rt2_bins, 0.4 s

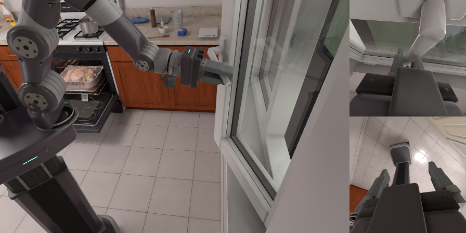R 394 -186 1356, 0 0 -100, 0 -100 0, 94. L 415 590 1440, 80 58 -15, 21 -4 98, 22. Camera 759 193 1757, -63 41 -66, 59 80 -7

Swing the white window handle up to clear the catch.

0 128 128 128 128 128 128 0 138 155 144 114 91 105 255
